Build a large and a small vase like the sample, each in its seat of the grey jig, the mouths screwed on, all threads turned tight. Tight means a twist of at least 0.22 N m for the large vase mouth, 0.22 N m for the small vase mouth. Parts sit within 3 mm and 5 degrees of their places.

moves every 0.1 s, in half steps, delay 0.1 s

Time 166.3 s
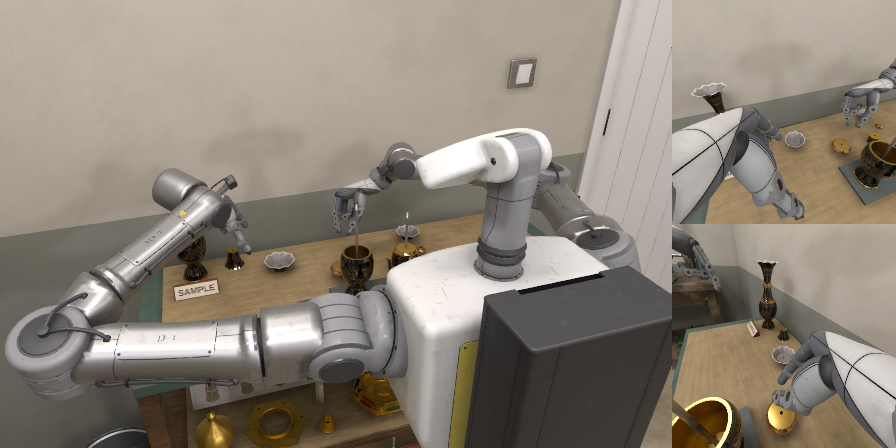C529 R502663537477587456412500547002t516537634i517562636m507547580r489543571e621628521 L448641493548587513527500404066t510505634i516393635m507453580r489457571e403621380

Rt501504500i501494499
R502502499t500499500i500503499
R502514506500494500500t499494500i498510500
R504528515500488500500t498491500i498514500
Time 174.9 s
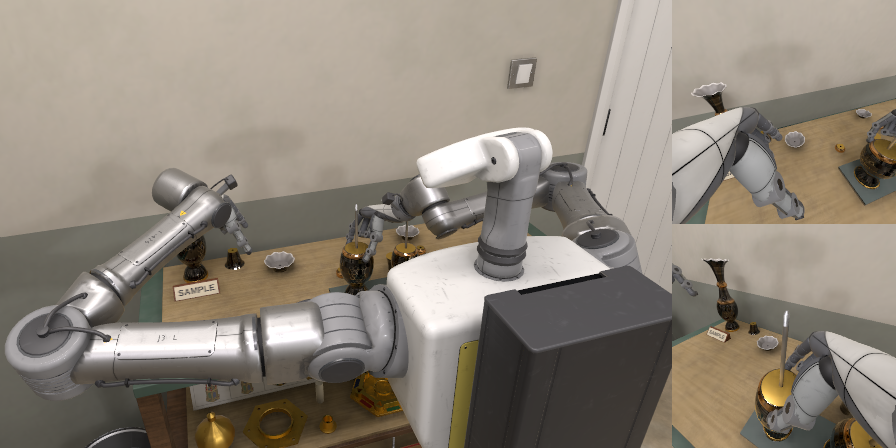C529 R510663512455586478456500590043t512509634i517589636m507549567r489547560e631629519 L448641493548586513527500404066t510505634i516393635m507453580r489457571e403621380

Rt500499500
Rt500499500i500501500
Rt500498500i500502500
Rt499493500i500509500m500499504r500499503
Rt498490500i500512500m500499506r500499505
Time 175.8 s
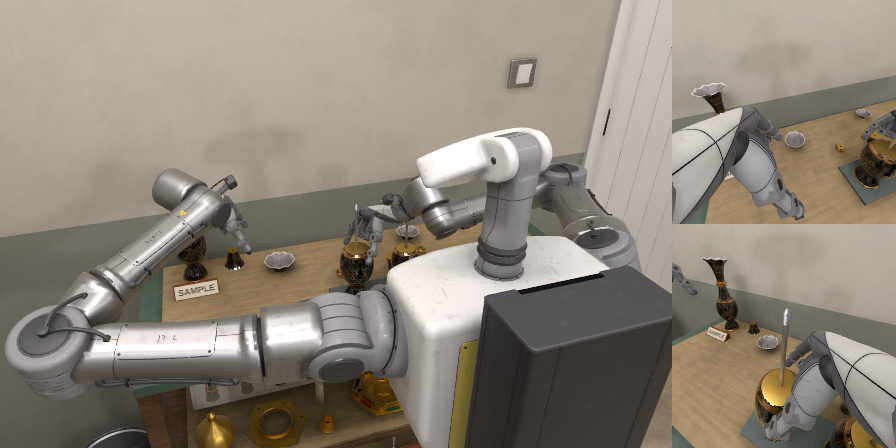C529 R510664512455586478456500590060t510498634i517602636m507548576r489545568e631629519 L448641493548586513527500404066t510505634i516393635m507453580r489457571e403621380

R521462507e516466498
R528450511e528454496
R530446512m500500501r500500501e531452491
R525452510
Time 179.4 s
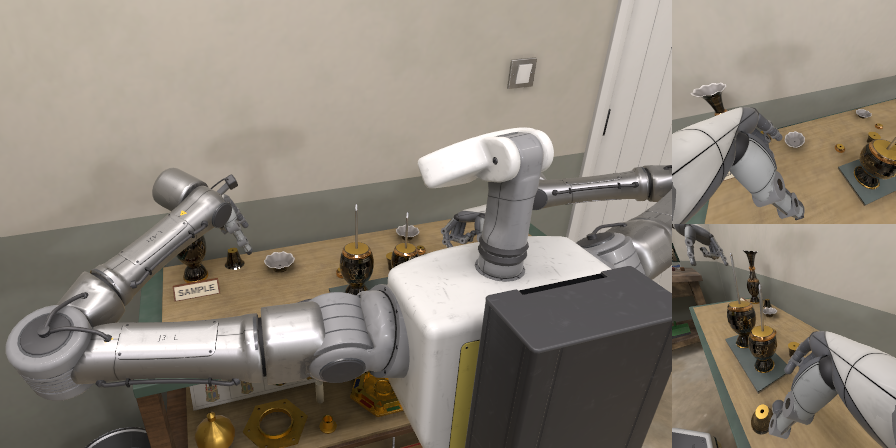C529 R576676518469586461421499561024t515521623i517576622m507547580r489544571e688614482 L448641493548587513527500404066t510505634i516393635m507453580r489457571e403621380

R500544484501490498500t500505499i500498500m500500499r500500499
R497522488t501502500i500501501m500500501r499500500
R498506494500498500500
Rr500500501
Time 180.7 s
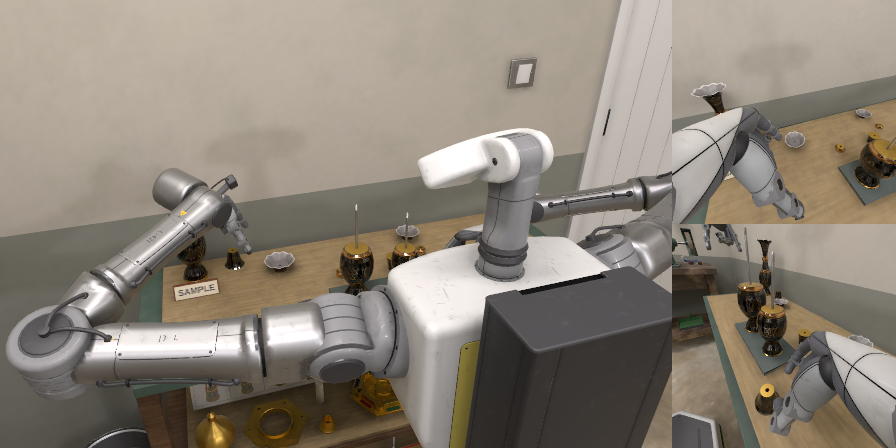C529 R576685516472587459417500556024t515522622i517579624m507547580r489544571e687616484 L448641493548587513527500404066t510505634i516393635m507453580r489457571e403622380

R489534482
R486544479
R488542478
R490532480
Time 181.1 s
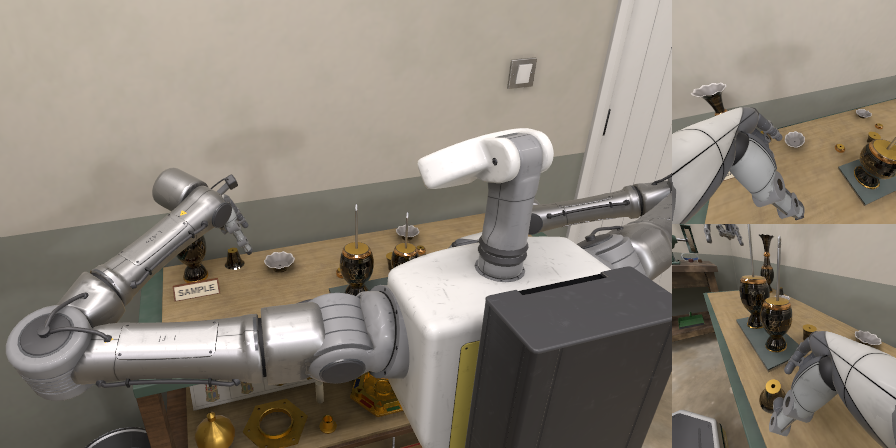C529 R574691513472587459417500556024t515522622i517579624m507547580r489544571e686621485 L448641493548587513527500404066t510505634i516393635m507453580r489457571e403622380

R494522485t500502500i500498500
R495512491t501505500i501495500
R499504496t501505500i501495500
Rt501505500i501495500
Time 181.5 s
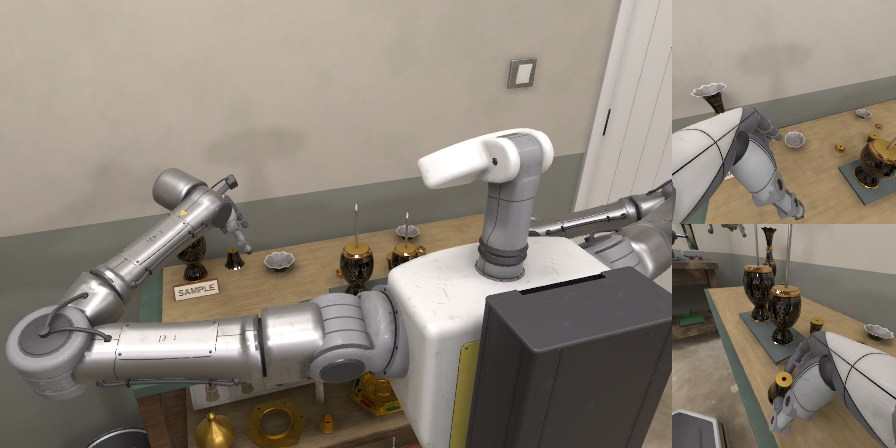C529 R572696510472587459417500556021t515524622i517577624m507547580r489544571e686625486 L448641493548587513527500404066t510505634i516393635m507453580r489457571e403622380

Rt501505500i500495500
Rt501505500i500495500
Rt500501499i500498499
Rt500504499i501496498m500500498r500500499
Rt500507498i501493497m500500496r500500497
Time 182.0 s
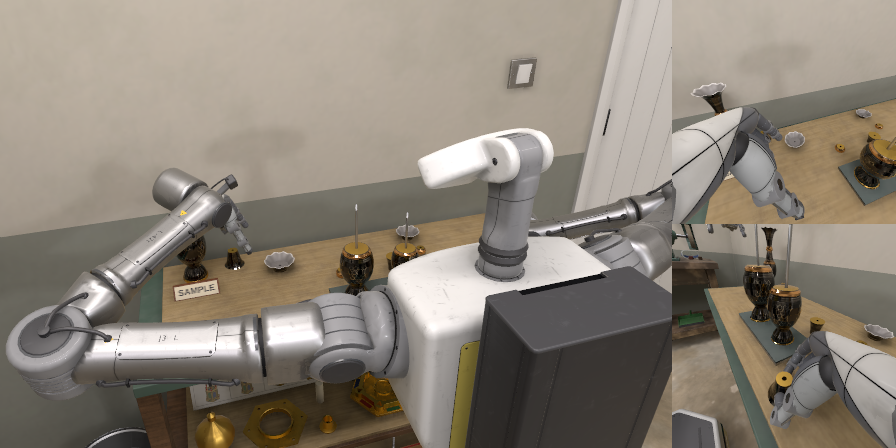C529 R572696510472587459417500556015t516529623i518572624m507547580r489544571e686625486 L448641493548587513527500404066t510505634i516393635m507453580r489457571e403622380

Rt500508498i501492497
Rt501509498i501492497m500500497r500500497
Rt500509498m500500497r500500497
Rt500509498m500500497r500500497
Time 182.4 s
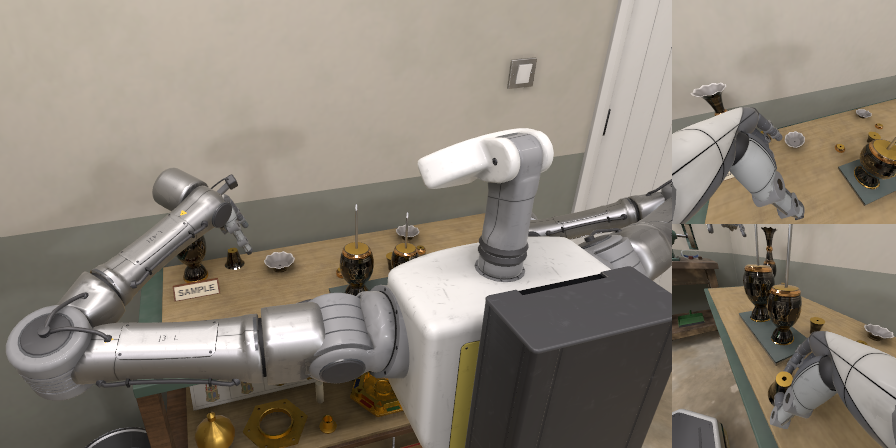C529 R572697510472587459417500556014t516529622i518571623m507547576r489544568e686625486 L448641493548587513527500404066t510505634i516393635m507453580r489457571e403622380

R499496498t500509498m500500497r500500497
R499482498t500509497m500500497r500501497
R501462498500502500500t500508497m500500497r500501497
R501438502500506500500t500508497m500500497r500501497
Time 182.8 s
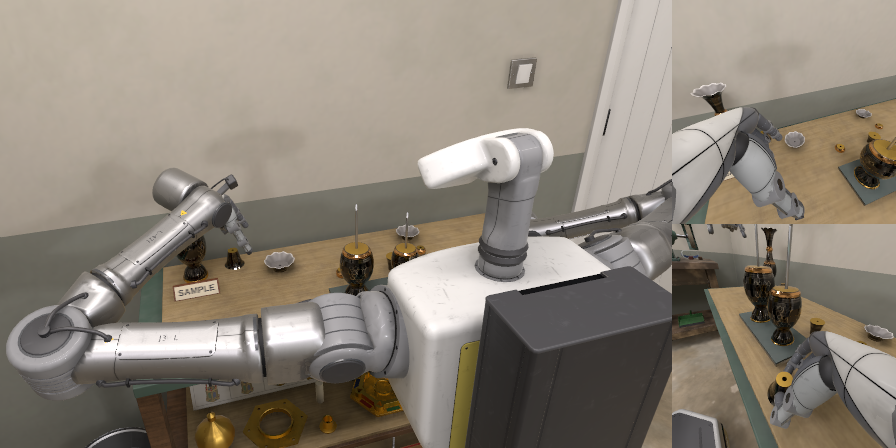C529 R572694510472587459417500556014t516529622i518571623m507547572r489544564e686623486 L448641494548587513527500404066t510505634i516393635m507453580r489457571e403622380

R498420507500508500500t500508498m500500497
R496406516500510500500
R494400524500512500500t500508498m500501498r500501499e500446494
R487398527500514500500t500508498
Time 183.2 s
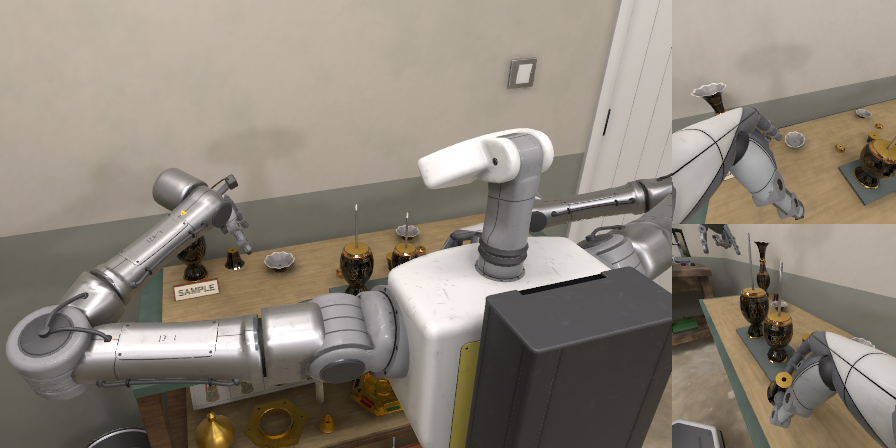C529 R572676513469587461421500562013t516530622i518571623m507547569r489545561e687613483 L448641493548587513527500404066t510505634i516393635m507453580r489457571e403622380

R480398526500514500500t500508498r500502499
R471402523500514500500t500508498
R462404519500514500500t500508498i501492497
R451408511500512500500t500508498
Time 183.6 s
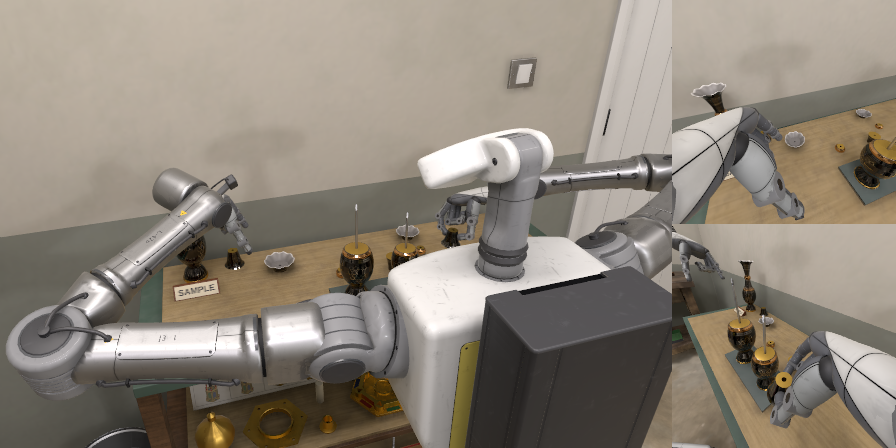C529 R567657518466587464428500569014t516530622i518571623m507548568r489547560e685607485 L448641493548587513527500404066t510505634i516393635m507453580r489457571e403622380

R444412507501512502500t500508498
R434420502501514502500t500508498
R429432497500514500500t500508498e442482551
R428454493500512500500t500508498e437484551
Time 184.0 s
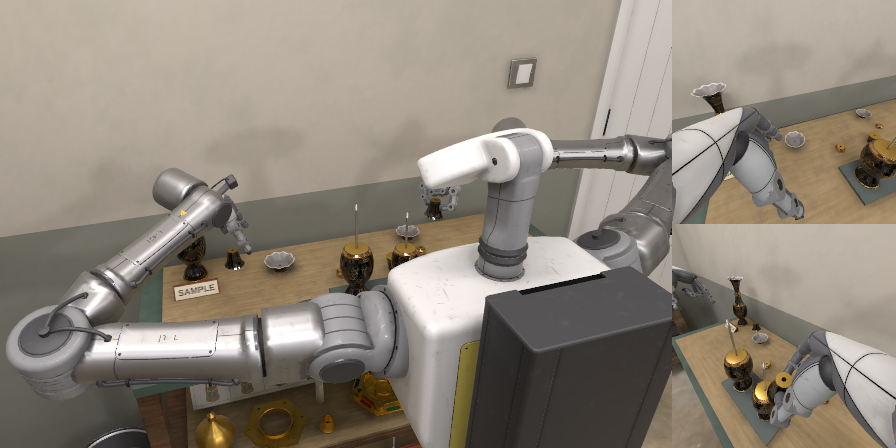C529 R555639521462587468435500576014t516530622i518571623m507548568r489547560e677603493 L448641493548587513527500404066t510505634i516393635m507453580r489457571e403622380

R433476491501510502500t500508498
R457504493501506502500t500508498
R480520495502504501500t500508498
R497518497t499508498
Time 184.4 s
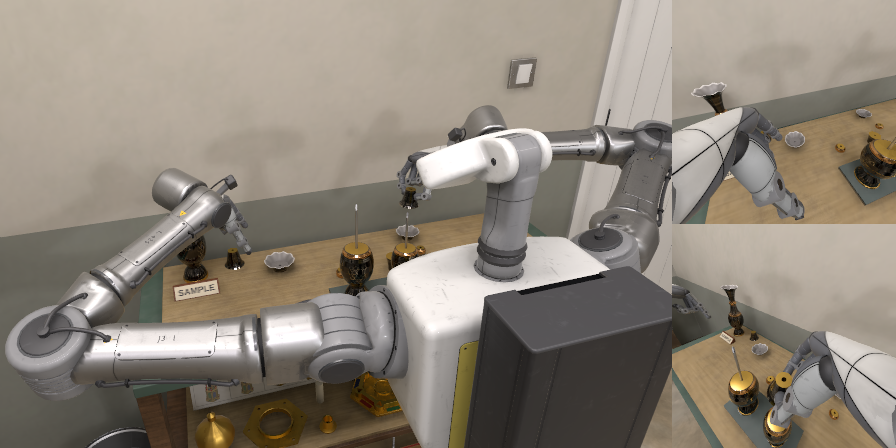C529 R541633520460587470441500580014t516530622i518571623m507548568r489547560e665601502 L447641493548587513527500404066t510505634i516393635m507453580r489457571e403622380

Rt499508498
Rt499505498i501494498
Rt499503499i501496499m500500501r500499501
Rt499503499m500500503r500499502
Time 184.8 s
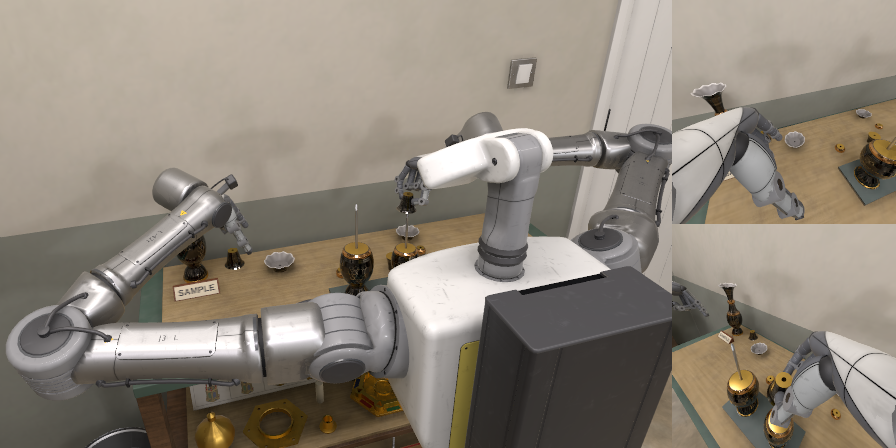C529 R540636520460587471441499581014t516529622i518571623m507548568r489547560e665603503 L448641493548587513527500404066t510505634i516393635m507453580r489457571e403622380

Rt499503499r500499503
Rt499504499m500500503
R504498499t499504499r500499502
Rt499504499
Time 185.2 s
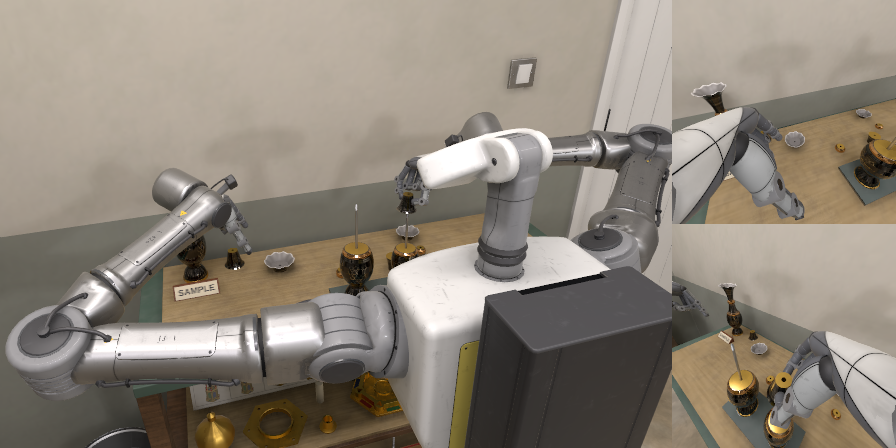C529 R540636520459587471441499581014t516529622i518571624m507548571r489546563e665603503 L448641493548587513527500404066t510505634i516393635m507453580r489457571e403622380

Rt499504499
Rt499504499
Rt499504499m500499501
R502504499t499504499
R502512499t499504499
R502516501t499504499
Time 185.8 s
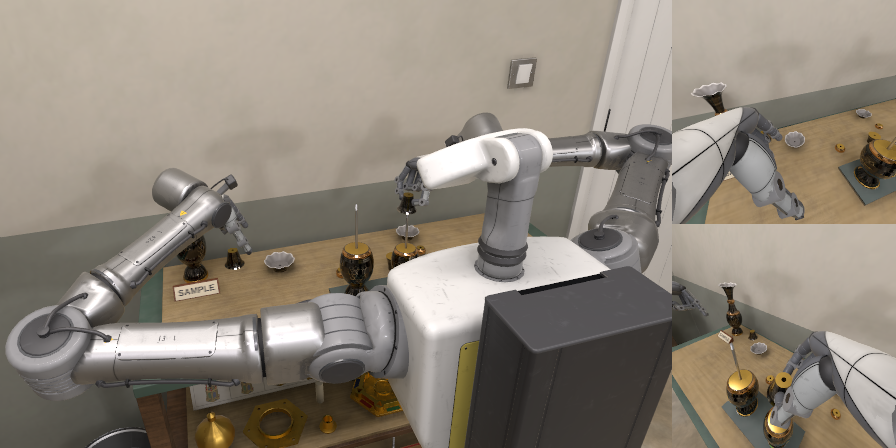C529 R540637520460587471441499581014t516529622i518571624m507547572r489545564e665603503 L448641493548586513527500404066t510505634i516393635m507453580r489457571e403622380

R502514499t499504499
R501510498t499504499
Rt499504499
Rt499504499
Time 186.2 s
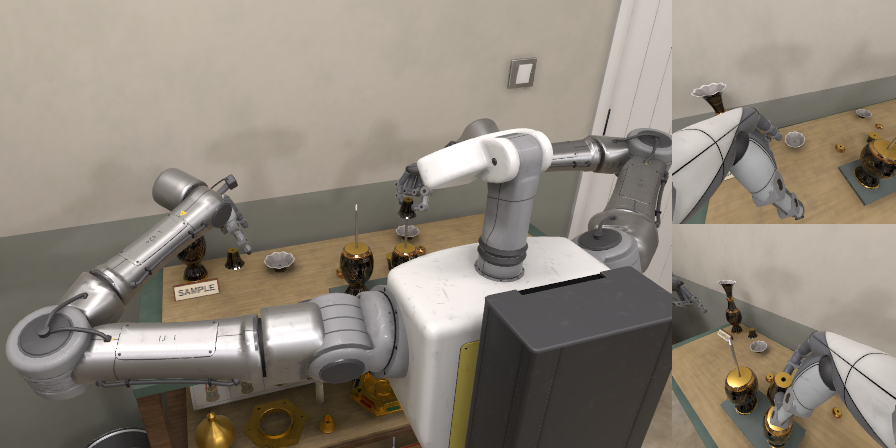C529 R540640520460587471441499581014t516529622i518571624m507547573r489545564e665605503 L448641493548587513527500404066t510505634i516393635m507453580r489457571e403622380

Rt499504499
Rt499504499
R502512499t499504499
R502534499t499504499
R502556499t499504499
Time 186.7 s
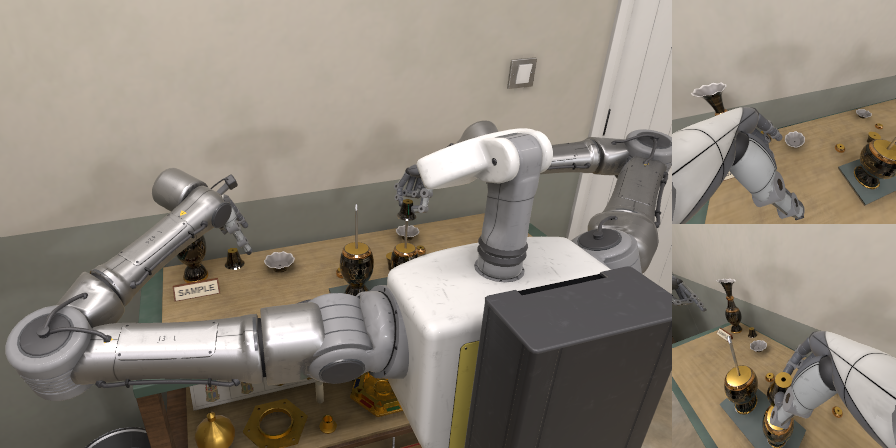C529 R540643520460587471441499581014t516529622i518571624m507547573r489545564e665608504 L448641493548586513527500404066t510505634i516393635m507453580r489457571e403622380

R501572498t499504499
R501574498t499504499
R503562497t499504499
R503548497t499504499e501532502
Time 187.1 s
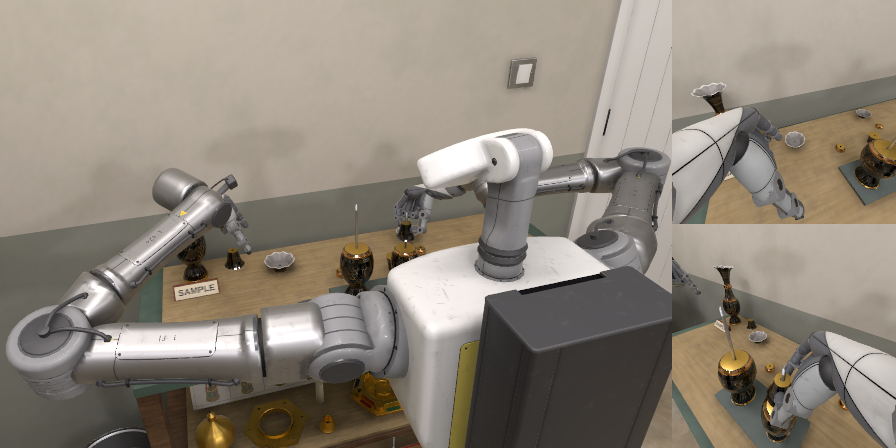C529 R540657520460587471441500581013t516529622i518570624m507547573r489545564e665616504 L448641494548587513527500404066t510505634i516393635m507453580r489457571e403622380

R501532498t499504499e501516502
R501518498t499502500i500499500e496510501
R502508499t500499500i500499500e496510501
Ri500501500
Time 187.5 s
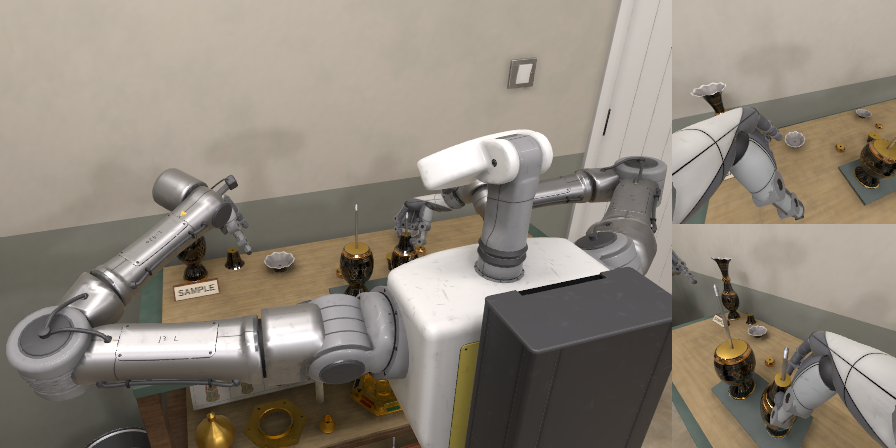C529 R541663520459587471441499581014t516529622i518571624m507547573r489545564e666621505 L448641493548586513527500404066t510505634i516393635m507453580r489457571e403622380

Rt500499500
Rt500499500i500502500
Rt500498500
Rt499494500i499505500
Rt499494500i499507500m500500504r500499504
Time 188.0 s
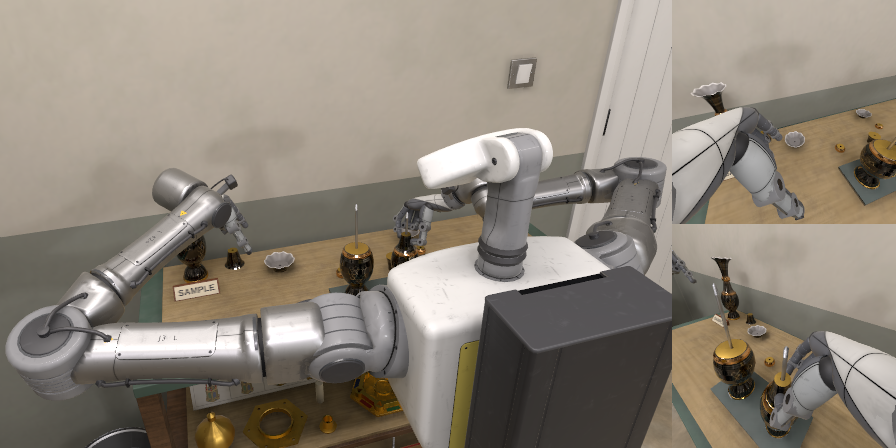C529 R540663520460587471441499581017t516527622i518573624m507547573r489545564e666621505 L448641493548587513527500404066t510505634i516393635m507453580r489457571e403621380

Rt499496500m500500506r500499505
Rt500499500m500500506r500499505
Rr500499504
Rm500500502 Li500499500
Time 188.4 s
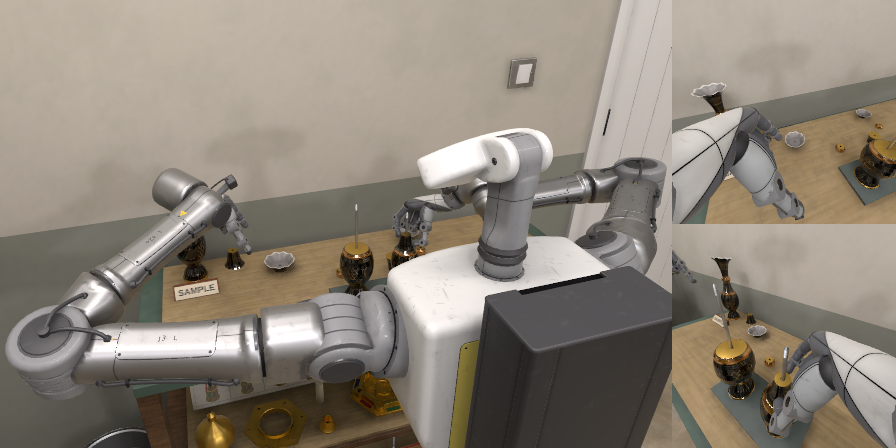C529 R540663520460587471441499581025t515522622i517579624m507547579r489543570e666621505 L448641493548587513527500404066t510505634i516393635m507453580r489457571e403621380

Lt500501500i500498500
Lt499503500i500497499
Lt499505499i500496499
hold
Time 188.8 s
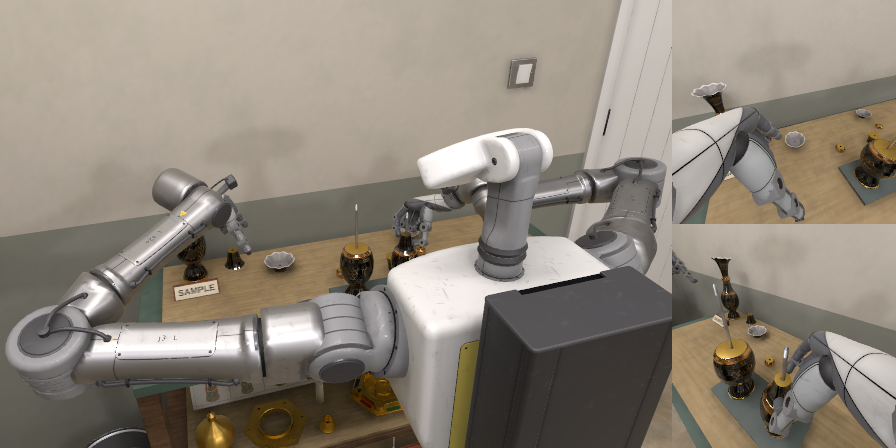C529 R540663520460587471441499581025t515522622i517579624m507547580r489543571e666621505 L448641493548587513527500404069t509507634i516392635m507453580r489457571e403621380

hold
Lt500501500
hold
hold
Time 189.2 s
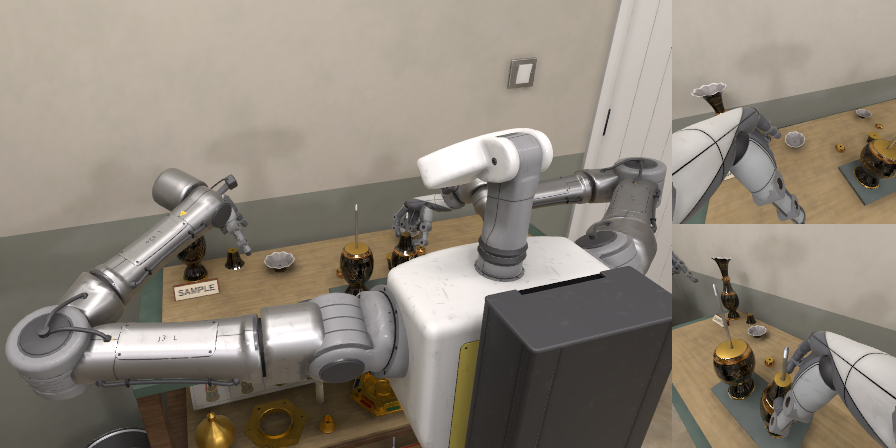C529 R540663520460587471441499581025t515522622i517579624m507547580r489543571e666621505 L448641493548587513527500404074t509510633i516388634m507453580r489457571e403621380

R512480505 L506504498502492499500t501493501i500503501
R522456513 L511512501502484501500t501490501i500507501
R530436519 L508520506502474501500t502488500i500510501
R537428523500502500500 L502526514502468499500t501490500i500510500
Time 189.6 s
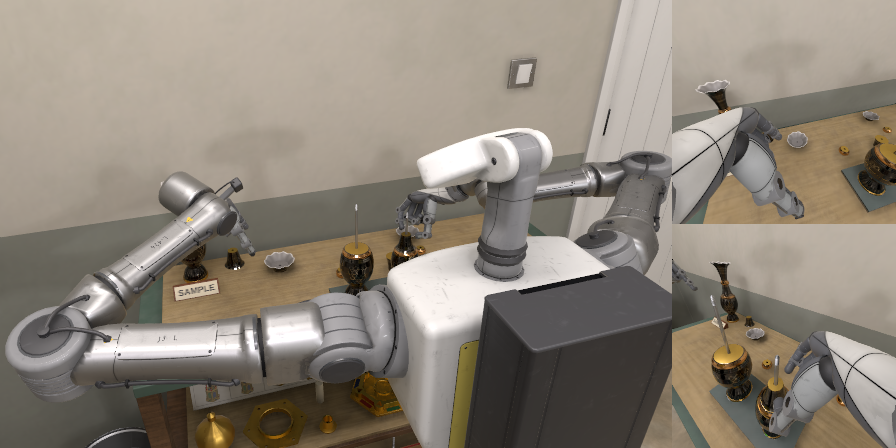C529 R544655523459587471441499581025t515522622i517580624m507547580r489543571e669614502 L449644495546587520538501407060t510500634i516396636m507453580r489457571e403622380

R554430524500508500500 L499530519502466499500t502490498i500510500
R573440525500514500500 L496530524502464499500t502490495i500510497
R591462523500516500500 L495530526502464499500t502490491i500510493
R603486519500518500500 L493530529502464499500t502491490i500510490
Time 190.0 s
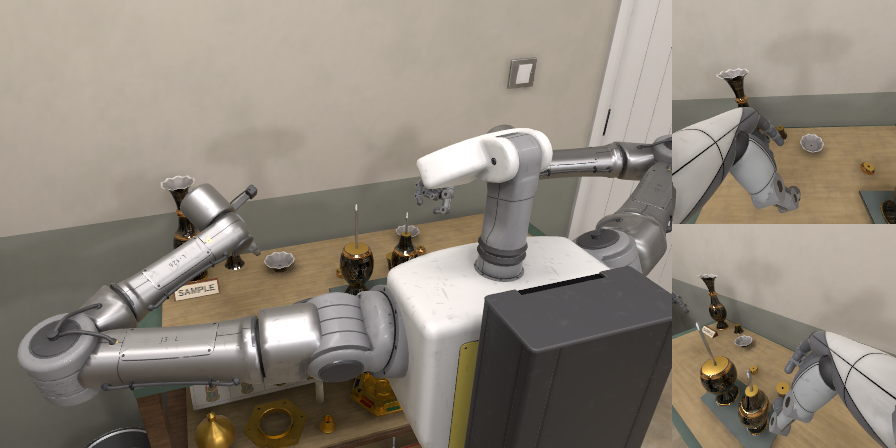C529 R556644528457587475448499585025t515522622i517580624m507547580r489543571e676606495 L447650500541586531558501419042t513488631i516408634m507453580r489457571e402628384

R609498518499518498500 L493532533502462499500t501497495i500505494
R611500517499518498500 L491532536502462501500t501498497i500504495
R609498520500518500500 L487532537502462501500t500499501i500501500
R605494519500518500500 L485532537502462499500t500493502i501508499m500500498r500500498
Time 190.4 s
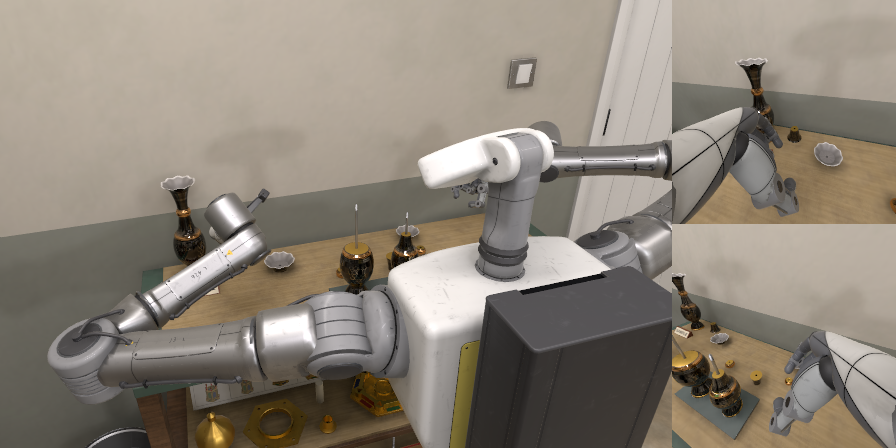C529 R583643533454587481461499592025t515522622i517580624m507547580r489543571e692599471 L444658509530585543580502441032t514482623i516417625m507453580r489457571e404643399

R594492516499516498500 L485532537502464499500t500500501i500501499m500500501r500500501
R578490514499514498500 L486530539502464501500t499499501i500502499m500500501r500500501
R561490510500510500500 L485530542502462501500t500502498i500497499r500500501
R544492509500508500500 L485530542502462499500
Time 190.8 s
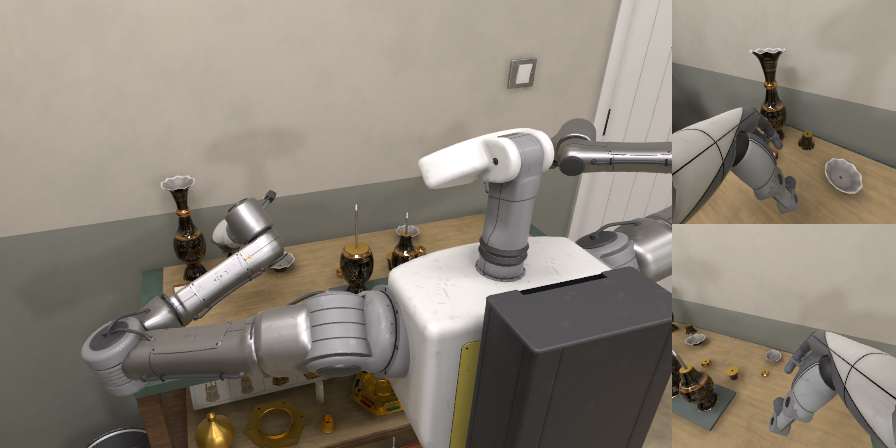C529 R599641536452587486471499596025t515522622i517580624m507547580r489543571e696595460 L441663517520584551592502461029t514481625i516419624m507453580r489457572e407651409

R522496504 L485528542502462499500
R506498498 L483526542502462499500t500500499e534524570
L483526542500462500500
L483524542500462500500
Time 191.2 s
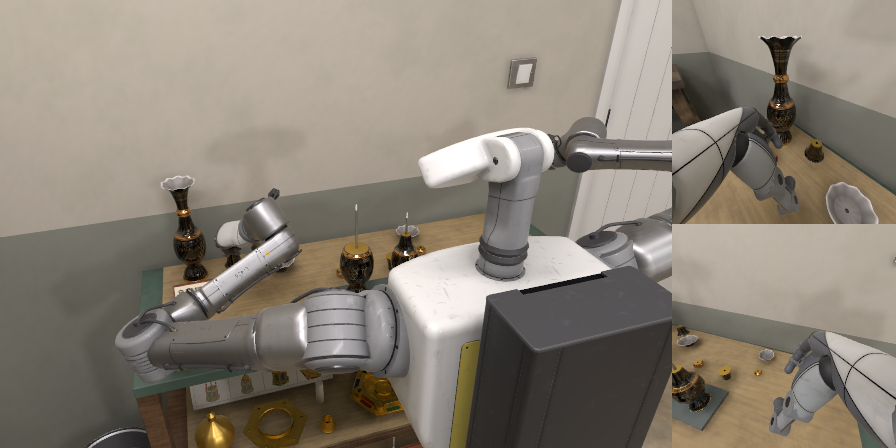C529 R603641538452587487473499596025t515522622i517580624m507547580r489543571e697593456 L437670526506583555599501489030t514481623i517418624m507453580r489457571e414658424

L481522545502464501500
L480520547502464501500
L480520549502462499500
L478524550500464500500e545502566
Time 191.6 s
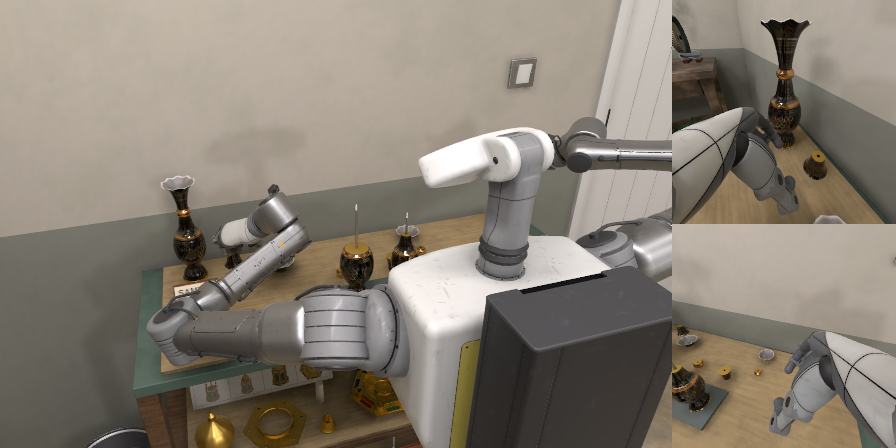C529 R603641537452587487473499596025t515522622i517580624m507547580r489543571e697593456 L432674537490582556599501516030t515481622i517418624m507453580r489457571e423662438

R499498498 L478526548500468500500e541498559
L479526543502472499500e542500553
L482530534502476501500e538504541
L486530525502484501500
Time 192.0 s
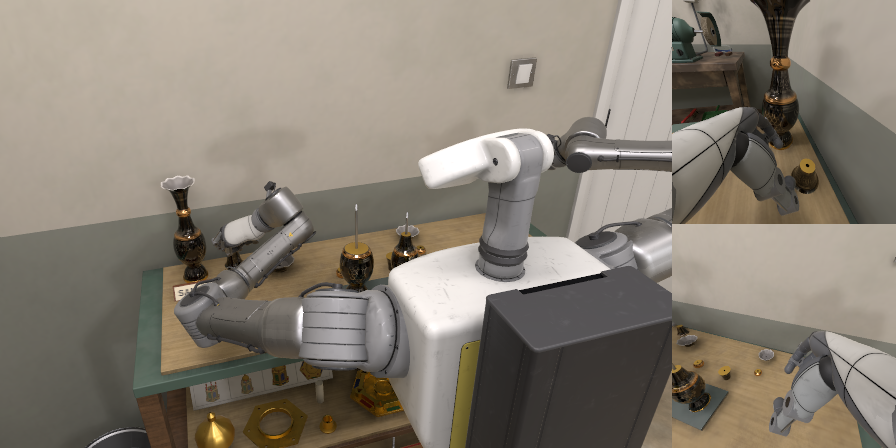C529 R603641538452587487473499596025t515522622i517580624m507547580r489543571e697593456 L427680547478582552592500538030t515481622i517418624m507453580r489457571e432663450

L491518511500492500500
L496504501
hold
hold
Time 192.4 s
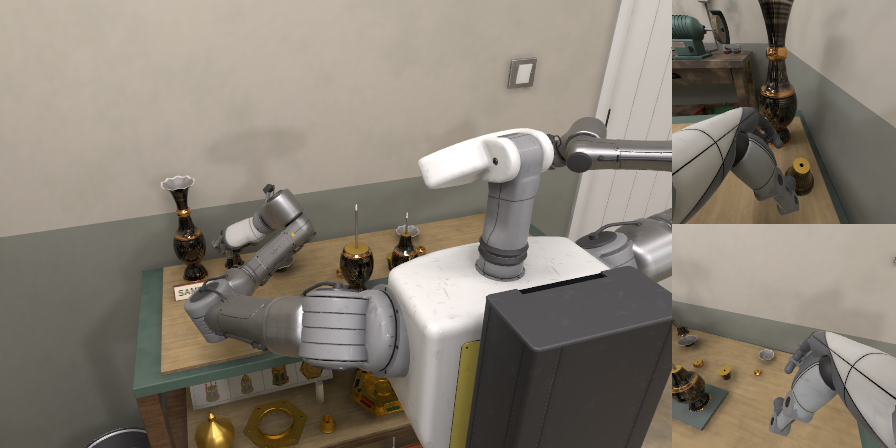C529 R603641538452587487473499596025t515522622i517580624m507547580r489543571e697593456 L426684550475582551590501544030t515481622i517418624m507453580r489457571e436663454

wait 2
R497498497
hold
R497498497
hold
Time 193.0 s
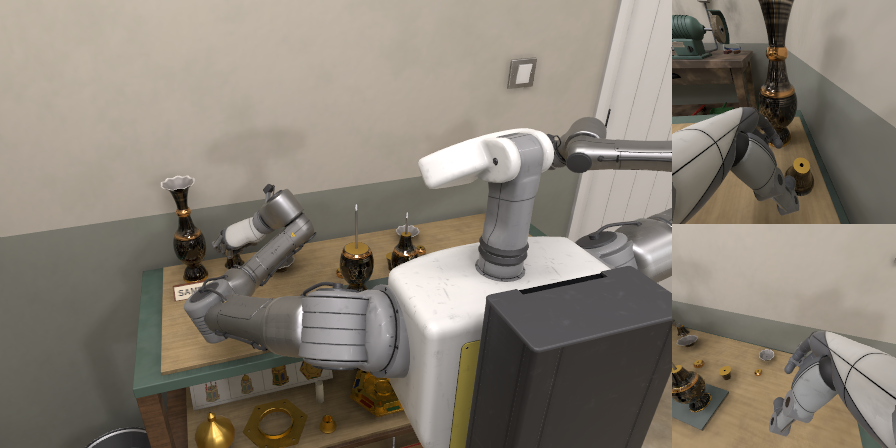C529 R603641537452587487473499596025t515522622i517580624m507547580r489543571e697593456 L426684550475582551590500543030t515481622i517418624m507453580r489457571e436664454

hold
L494516508
L489532520
L488540524
L488540524
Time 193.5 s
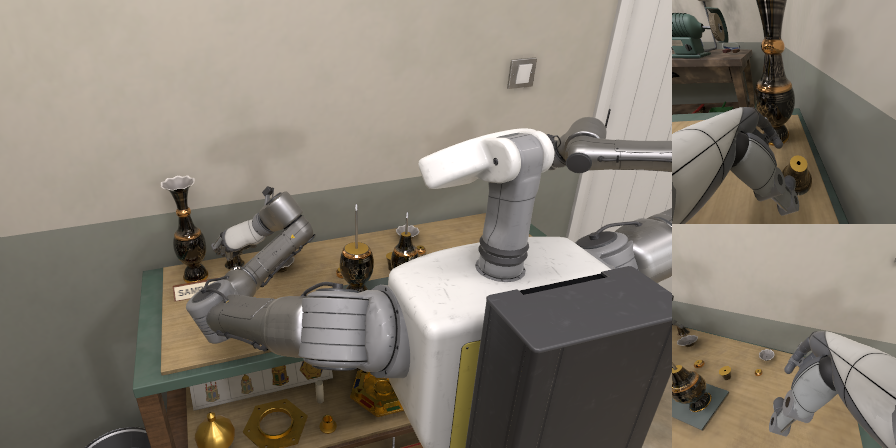C529 R603641537452587487473499596025t515522622i517580624m507547580r489543571e697593456 L425687552475582551590500543030t515481622i517418624m507453580r489457571e437664455

L490532517
L492520510502500499500t500499500i500501500
L495510505t501496500i500504500
hold
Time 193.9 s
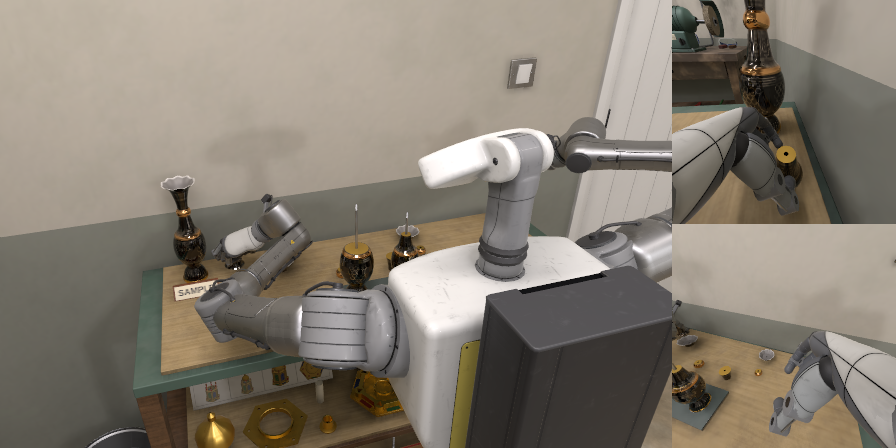C529 R603641537452587487473499596025t515522622i517580624m507547580r489543571e697593456 L423695557475582551590500544029t515481622i517418624m507453580r489457571e440666457

Li501505500
Lt501497500i501505500
Lt501496500i501505500
Lt501496500i501505500
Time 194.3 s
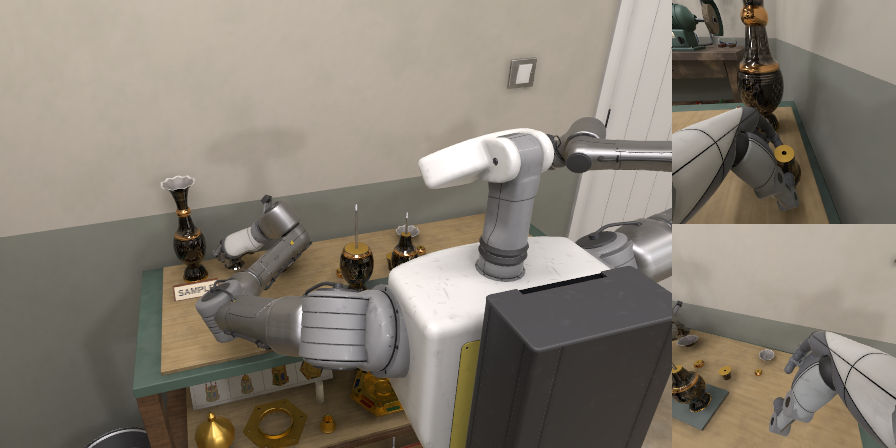C529 R603641537452587487473499596025t515522622i517580624m507547580r489543571e697593456 L423695557475582551590500544022t515476622i517424624m507453580r489457571e440666457

Lt501495500i500499500
Lt500498499i500503499m500500499
Lt500496499i500506498m500500497r500500498
Lt500494498i501510497m500500496r500500497
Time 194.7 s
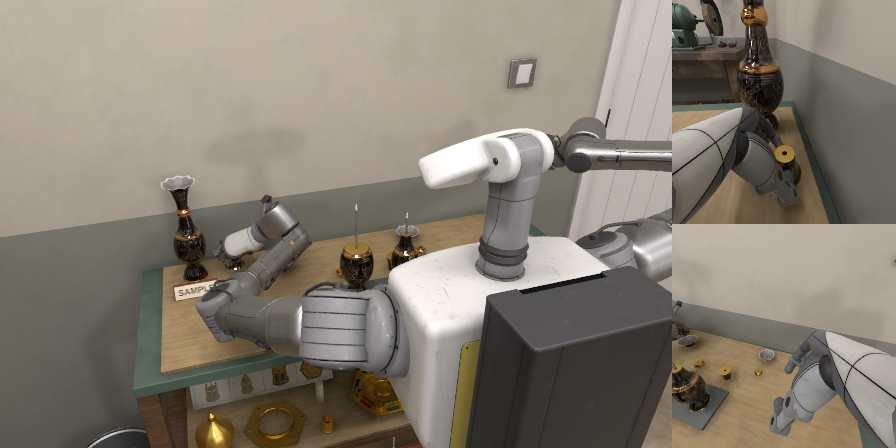C529 R603641537452587487473499596025t515522622i517580624m507547580r489543571e697593456 L423695557475582551590500543018t516473623i518425624m507453580r489457571e440666457

Lt500493498r500500497
Lt500492498m500500497r500500497
L499496498t500491498m500500497r500500497
L499480498t500492498m500500497r500500497
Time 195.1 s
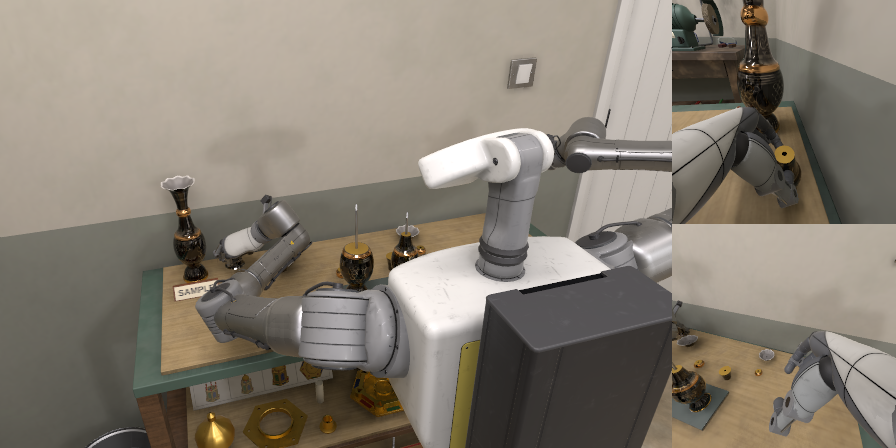C529 R603641537452587487473499596025t515522622i517580624m507547580r489543571e697593456 L423695557475582551590500544018t516474622i517427624m507453576r489457568e440666457

L501462498500502500500t500492498m500500497r500500497e493480504
L506446492500510500500e480476495
L515436486500520500500t500492498m500500497r500499497e469478484
L530430479500530500500e465480477
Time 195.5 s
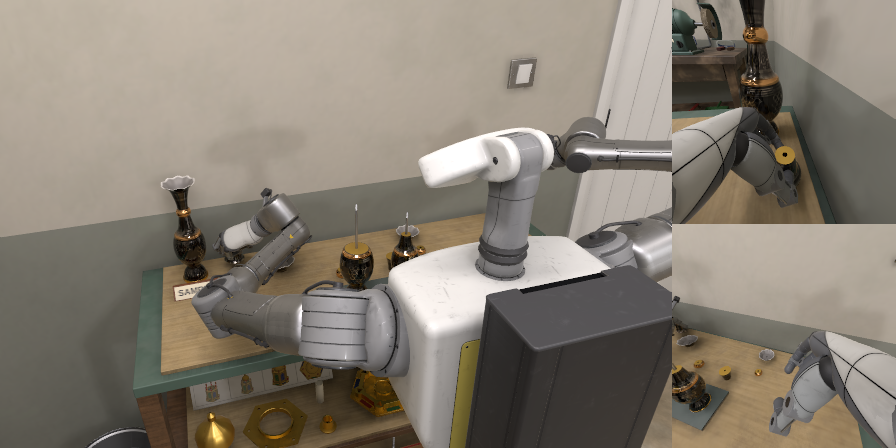C529 R603641538452587487473499596025t515522622i517580624m507547580r489543571e697593456 L423688557477582552591500541018t516474622i517427624m507453572r489457564e438663457

L545428475500534500500t500492498m500500497r500499498e466482474
L554432469499536498500t500492498m500499497r500499498e468482474
L557436468499538498500t500492498e470484475
L559438467500538500500t500492498r500499499e473482478
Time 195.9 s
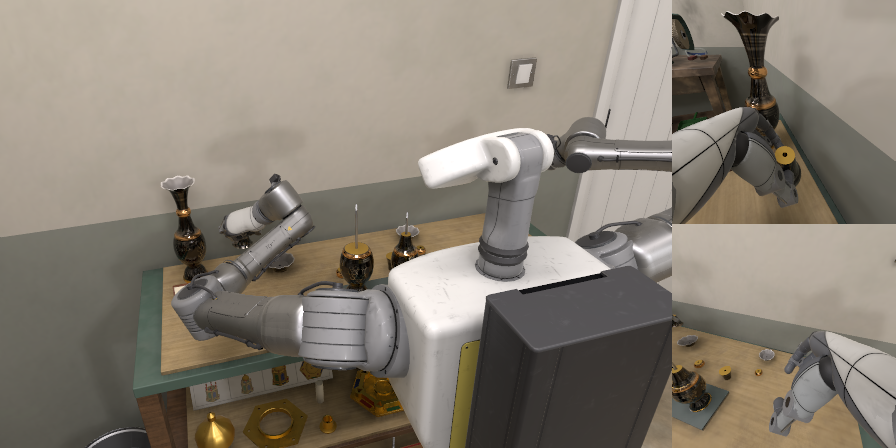C529 R603641537452587487473499596025t515522622i517580624m507547580r489543571e697593456 L433673552490582556598500518018t516474622i517427624m507452569r489455561e430659451

L561440466500538500500t500492498r500498499e476482480
L561440466499538498500t500492498e479480483
L561442466499538498500t500492498e482480486
L559442467499538498500t500492498e485478490
